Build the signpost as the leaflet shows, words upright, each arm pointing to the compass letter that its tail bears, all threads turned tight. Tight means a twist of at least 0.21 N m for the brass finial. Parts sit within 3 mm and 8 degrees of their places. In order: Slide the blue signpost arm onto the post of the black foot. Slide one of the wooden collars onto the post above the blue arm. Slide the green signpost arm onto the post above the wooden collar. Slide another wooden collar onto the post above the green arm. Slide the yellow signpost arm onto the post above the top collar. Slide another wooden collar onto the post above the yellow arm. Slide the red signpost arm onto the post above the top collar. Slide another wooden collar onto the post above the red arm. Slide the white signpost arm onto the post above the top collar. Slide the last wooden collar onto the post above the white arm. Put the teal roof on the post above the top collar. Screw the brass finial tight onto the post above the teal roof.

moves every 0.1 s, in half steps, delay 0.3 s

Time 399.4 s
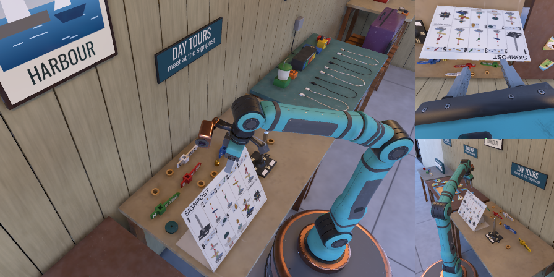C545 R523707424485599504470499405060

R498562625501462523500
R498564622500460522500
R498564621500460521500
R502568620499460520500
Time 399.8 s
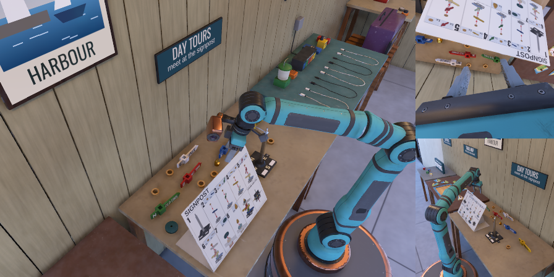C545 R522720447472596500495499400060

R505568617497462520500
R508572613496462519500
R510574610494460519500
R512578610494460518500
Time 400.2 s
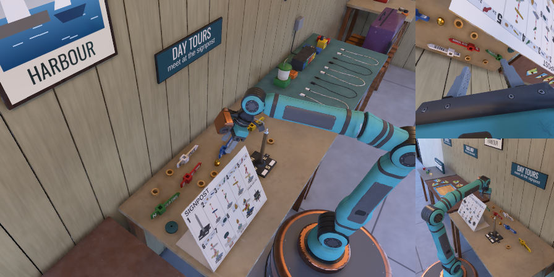C545 R522732469460591490521499402060

R515578607493460518500
R515578607492460515500
R516580604491460514500
R517580603490460514500
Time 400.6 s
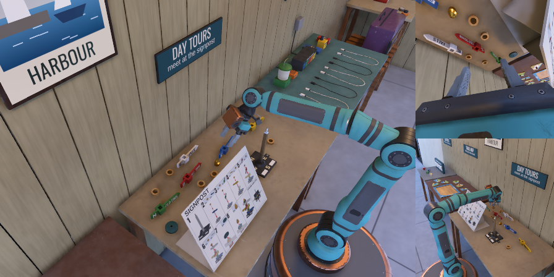C545 R523746490453585476545499411060

R516582603489460513500
R516582601488460512500
R515586596487460511500
R513586581487464508500
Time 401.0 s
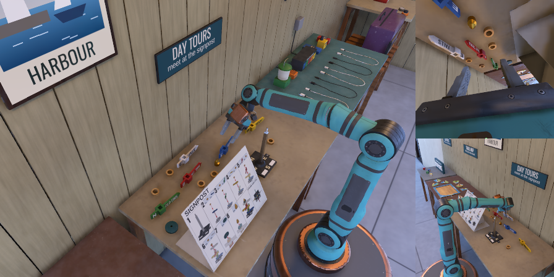C545 R526761509453578458567500425060

R509584563489470507500
R504580535492478503500
R496572513494486503500
R492558494497492500500
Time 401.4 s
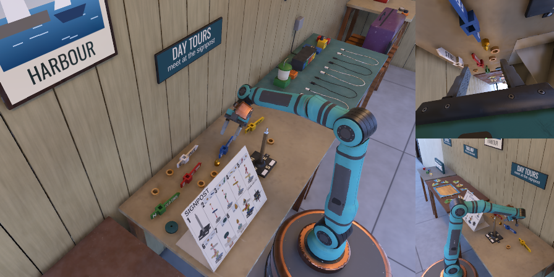C545 R529777528460570441583500444060

R492542485
R497522487
hold
hold
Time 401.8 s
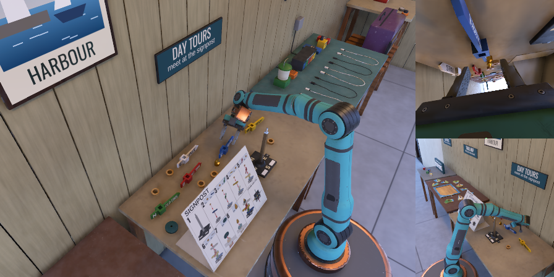C545 R528791532466566434589500454060

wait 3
R500494497
hold
hold
R500498497
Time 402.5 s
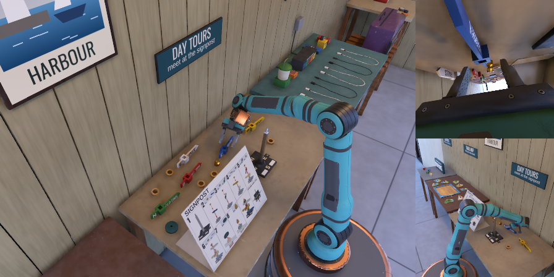C545 R528794531466567434589499454060

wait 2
R493512492501500502500
R488526486
R487534485
R490530485
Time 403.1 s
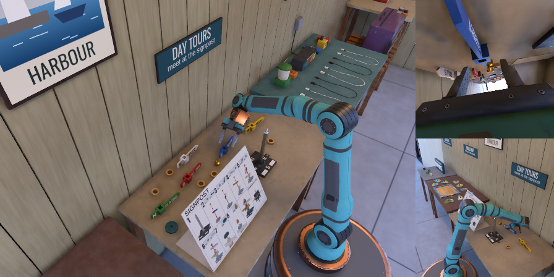C545 R527794531466567434589499454060

R495518488
R499508493
hold
hold
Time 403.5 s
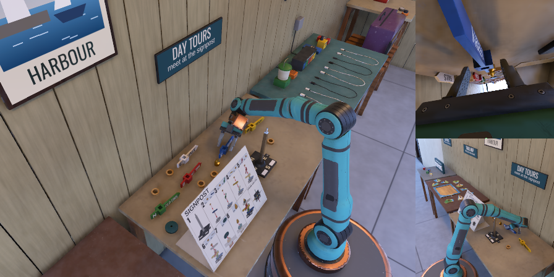C545 R525799529466567434589500454060

R500498497500500500460
R500498497500500500460
R500498497500500500460
R502498499500500500490
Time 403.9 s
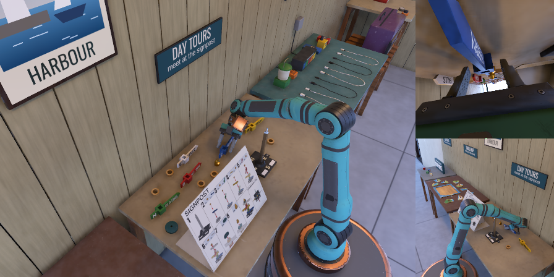C545 R525801528466567434589500454060

R502498499500500500490
R502498499500500500490
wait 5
R500472497
R503444497
R518410493501502502500
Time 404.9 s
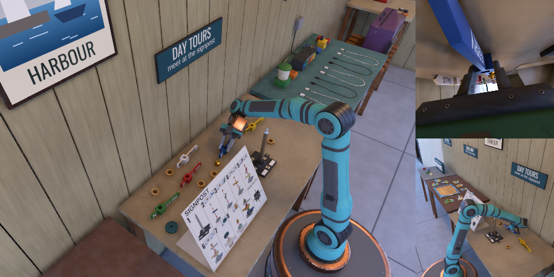C545 R525801528466567434589500454033

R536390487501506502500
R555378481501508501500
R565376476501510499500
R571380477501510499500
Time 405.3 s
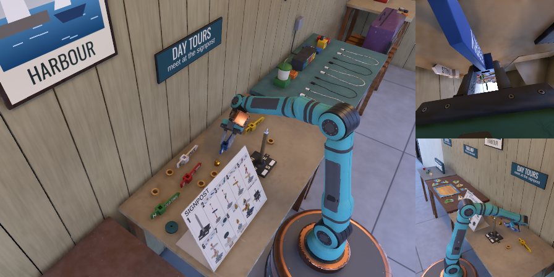C545 R527790527465567434589500454033

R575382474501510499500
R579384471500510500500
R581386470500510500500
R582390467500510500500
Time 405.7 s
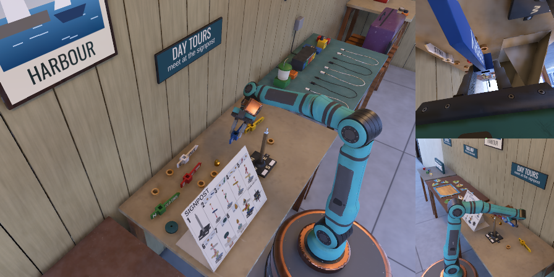C545 R539768523461568437585501448033

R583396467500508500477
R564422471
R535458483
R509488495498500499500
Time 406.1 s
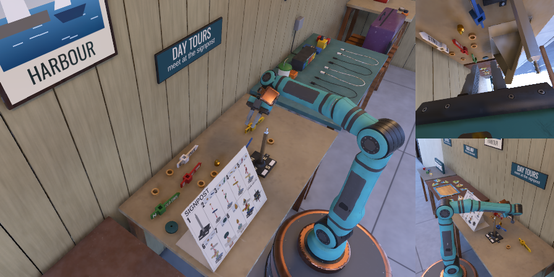C545 R554747518457568440582501442023

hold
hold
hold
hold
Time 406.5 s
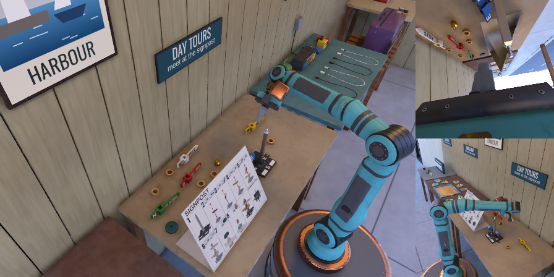C545 R560740516456568441581500441000

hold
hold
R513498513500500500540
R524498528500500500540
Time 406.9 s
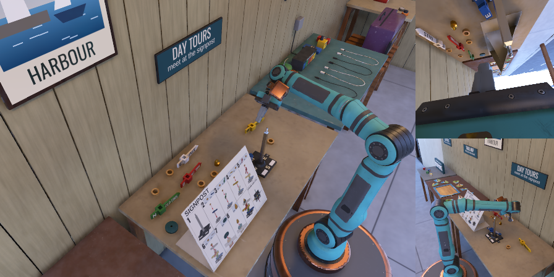C545 R560740516456568441581500441000

R532498540500500500540
R532498540500500500526
R527496536
R521496525
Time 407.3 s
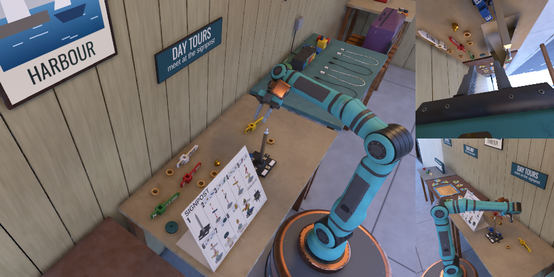C545 R563740519456567440581500441044

R513498513
hold
hold
hold
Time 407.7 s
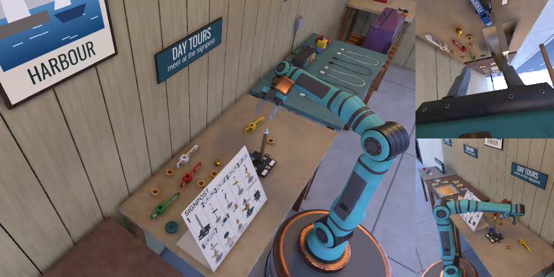C545 R567739525456567440581500441059

R493506496508506494500
R483516496516514487500
R472530490525526479500
R466538489532532471500
R463544487535538466500
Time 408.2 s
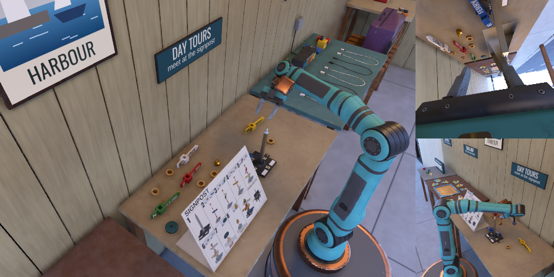C545 R567740526457569442580500440059

R462546485535540463500
R466546482533540460500
R470546477531540457500
R472544474529540455500
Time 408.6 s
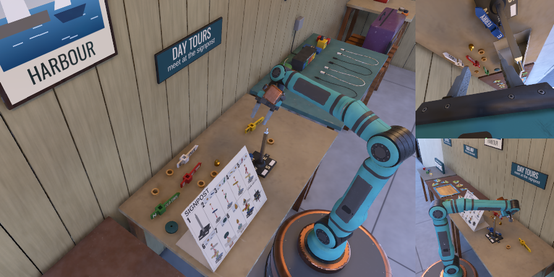C545 R561747524461584463568499426059

R477544469525540455500
R479546467521540453500
R482546464516540452500
R483546462513540450500
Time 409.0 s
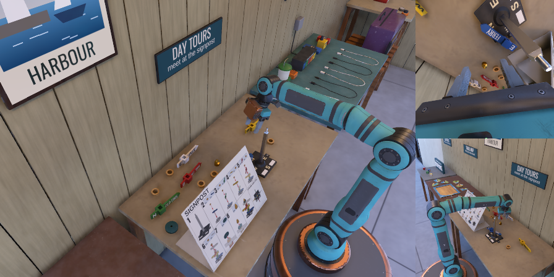C545 R555756521481598489546499411059

R485544458511540449500
R487544456507538449500
R487544454503538449500
R488546454500540449500
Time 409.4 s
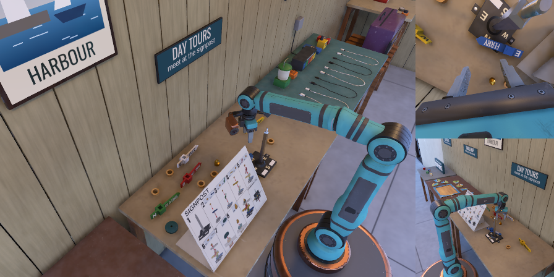C545 R551765515511599502522500402059

R488548452497540448500
R493552452494538450500
R498556454491534456500
R508560463491526466500
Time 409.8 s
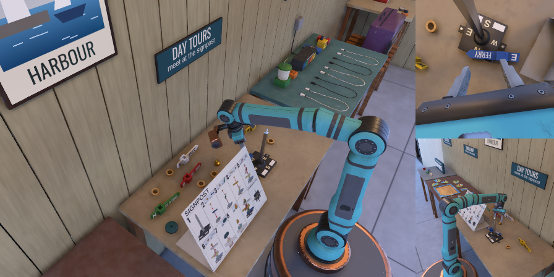C545 R548774506543590499496500400059

R516562469492518475500
R520552480
R518538488498504496500
R512520496
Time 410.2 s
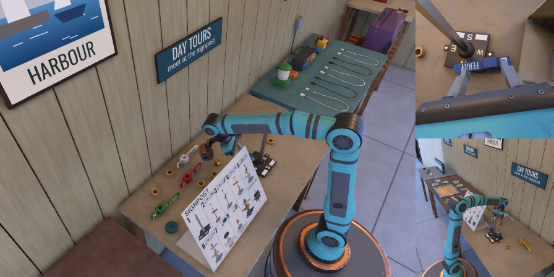C545 R547784498565574483475501403059

hold
hold
hold
hold
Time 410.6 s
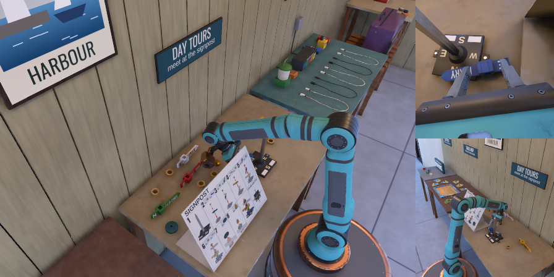C545 R550793495569569479471500404059

hold
R502498502
hold
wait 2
R512512497
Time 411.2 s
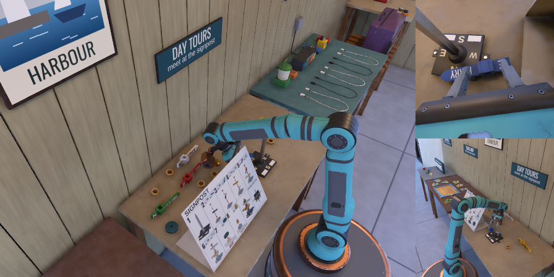C545 R550793496569570479471500404059

R518526495
R518524495
R510512496
R504502498
hold
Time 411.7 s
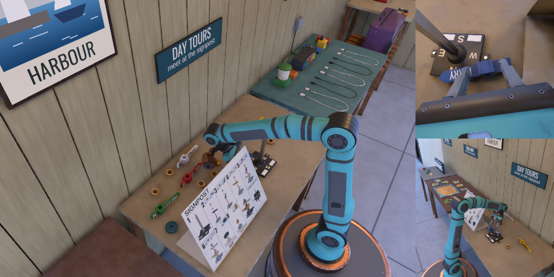C545 R552795495569570479471500404059

R502498500500500500460
R502498500500500500460
R502498500500500500460
R502498500500500500490
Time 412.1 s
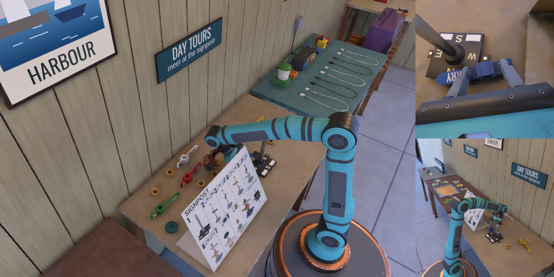C545 R553797495569570479471500404059

R502498500500500500490
R502498500500500500490
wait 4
R502474500
R502446500500500504500
R504418504503502516500
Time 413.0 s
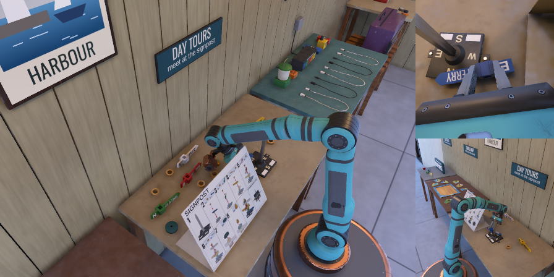C545 R553797495569570479471500404033

R506404510507504528500
R511402512512506538500
R510406510516508543500
R510414510517508546500
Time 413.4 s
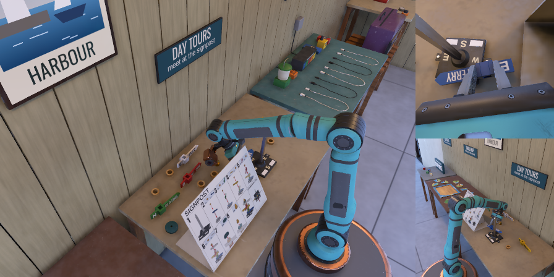C545 R553787495564574479470499405033

R510418510519508548500
R510422508519508548500
R512422507521510550500
R511422508521510550500
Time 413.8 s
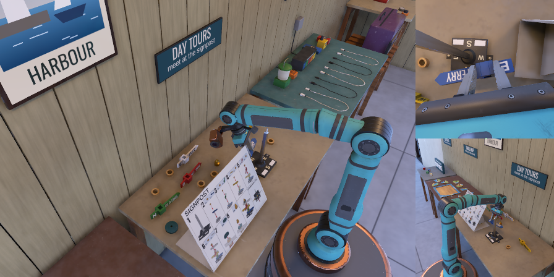C545 R555770497541590485466500406033

R510422509522508549500
R512424511523508547500
R514426509523508547500
R520426508523510547500
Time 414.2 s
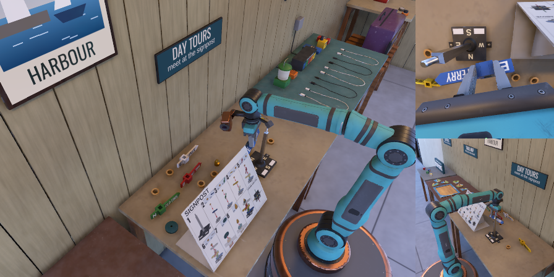C545 R556756499510599495460500408033

R526428507524510547500
R535434507526512549500
R542444506528512546500
R553458507526512544500
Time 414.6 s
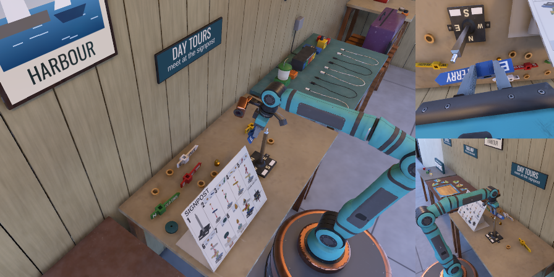C545 R559743501480598510455500411033

R560476507525514539500
R555496511524514535500
R545510514519512527500
R526520516513508519500
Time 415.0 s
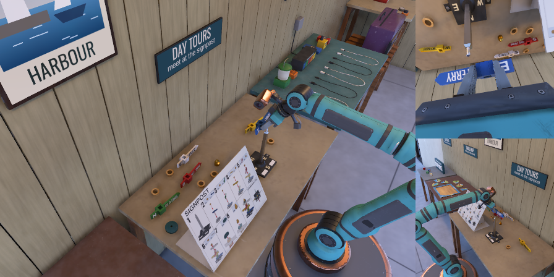C545 R567733502455585527448500415033

R510522516508504512500
R499516510
hold
hold
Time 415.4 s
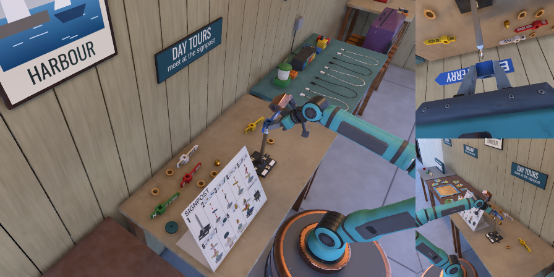C545 R574735505444573540442500418033

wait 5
R500500500
hold
hold
hold
R501518498500504500500
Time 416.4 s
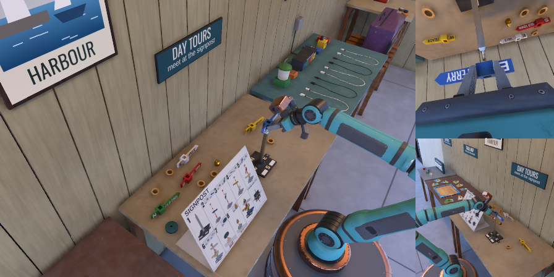C545 R574737506443571541442500418033

R501538498
R501546498500504500500
R503542500
R501540498
R501548498
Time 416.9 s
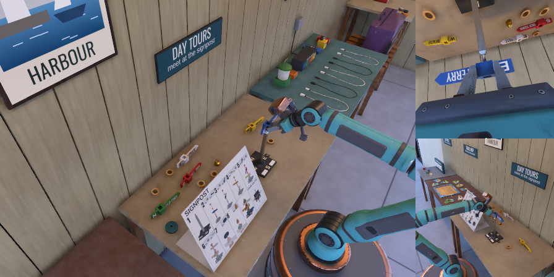C545 R574740506443571541441500419033

R500570500
R500592500
R501610498
R501618498
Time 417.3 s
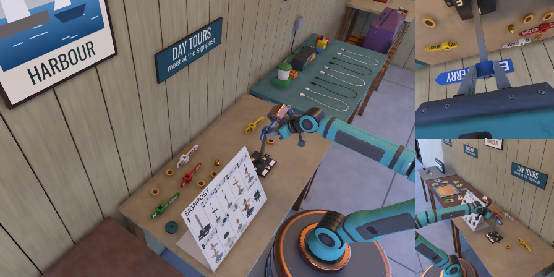C545 R574749506444571542440500420033

R503622500
R503620500
R501610498
R501596498
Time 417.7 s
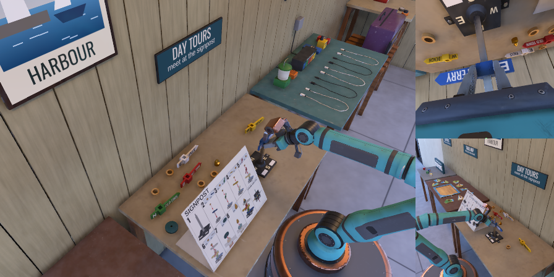C545 R574768506444571542440500420033

R501574498
R500552500
R502530501
R503516500
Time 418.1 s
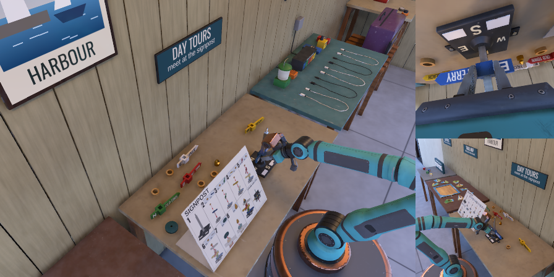C545 R574789506444571542440500420033

hold
R501500498500500500527
hold
hold
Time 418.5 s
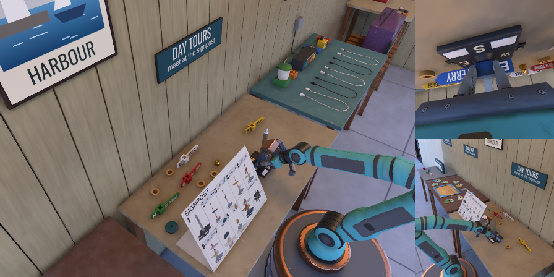C545 R574797506444571542440500420033

hold
R500498500
hold
hold
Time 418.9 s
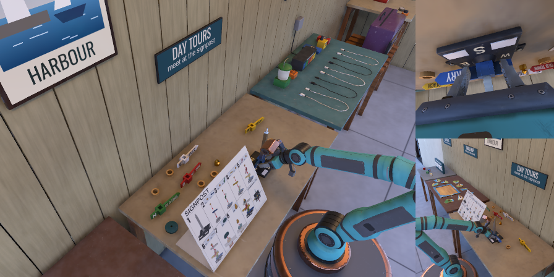C545 R574797506444571542440500420060

R513482490
R528464481
R540450486
R544446502
R543452532502500501500
R542458562502498501500
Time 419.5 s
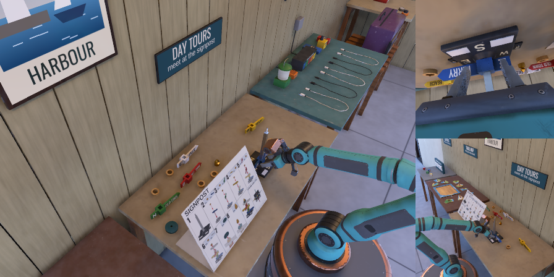C545 R577793504444571542440500420060

R536468593
R530478612
R523492626500500500500
R516508631
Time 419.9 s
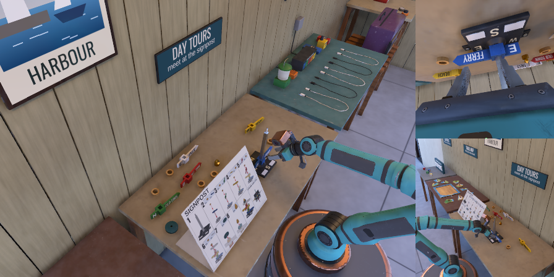C545 R585784511443571542441500419060

R510524623498502496500
R506540607497504495500
R507552579495502493500
R511560553496500492500
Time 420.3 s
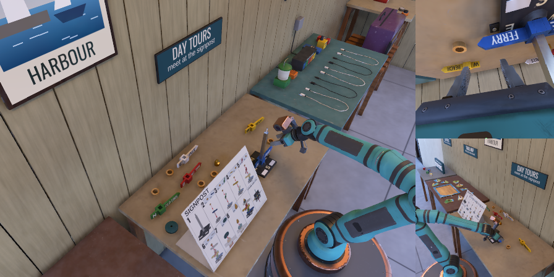C545 R589783533442571541442499419060

R511556527
R510544513498500496500
R507526503
hold
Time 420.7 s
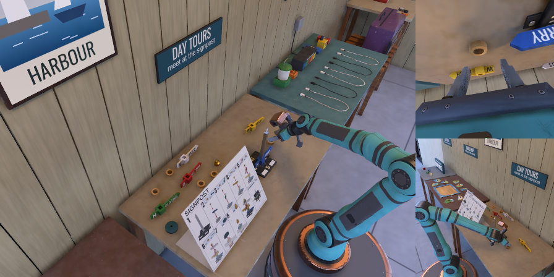C545 R590793547446574539441500419060

R501500498
hold
hold
R497508500
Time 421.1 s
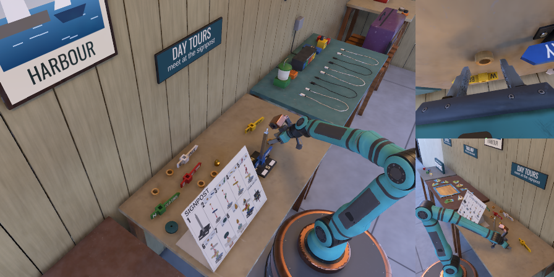C545 R591798548447575539441500419060

R493518502500498497500
R490524503
R493520502
R496512502
hold
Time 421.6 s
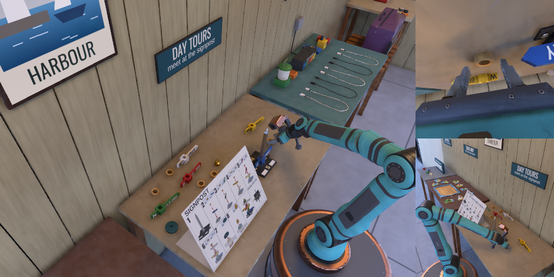C545 R590800549447575538441500419060

R498500499
hold
R501500498500500500460
R501498498500500500460
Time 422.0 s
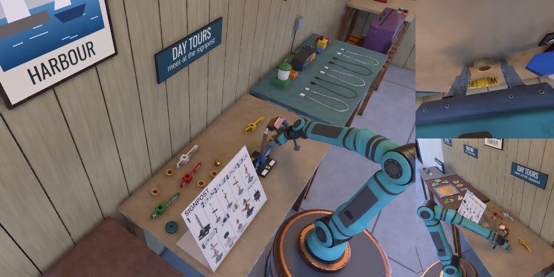C545 R589803549447576538442500419060

R501498498500500500460
R501498498502500501490
R501498498502500501490
R501498498500500500490
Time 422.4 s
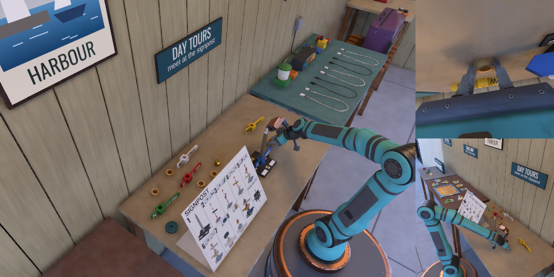C545 R589803549447576538442500419037

hold
hold
hold
hold
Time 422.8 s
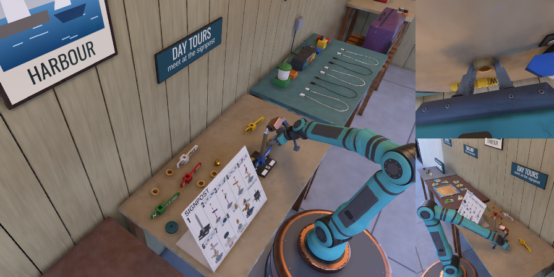C545 R589803549447576538442500419037

hold
R501472498
R501444496
R499410482
R496390463499500502500
R495378445
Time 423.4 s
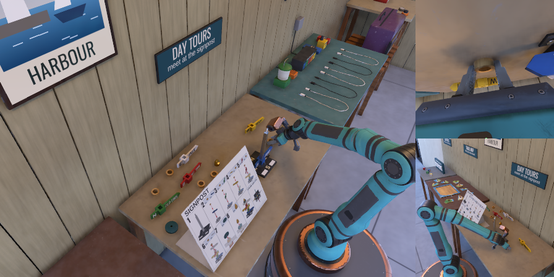C545 R589802549447576538442500419037

R494374434
R492376427502500501500
R490378423
R488380422
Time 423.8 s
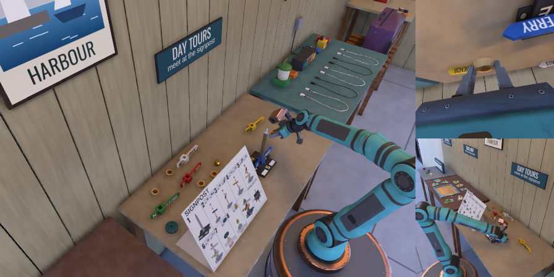C545 R588784544447576538442500419037

R486382420
R482388420
R475394422
R466410430
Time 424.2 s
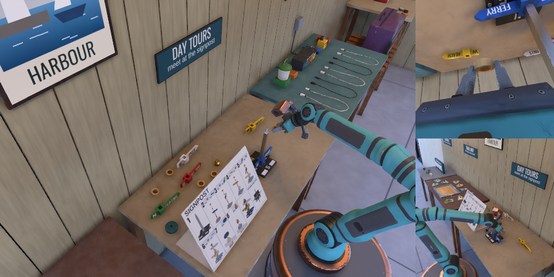C545 R586761530447576539441500419037

R458430440
R450458453
R445480467
R451498482500500503500
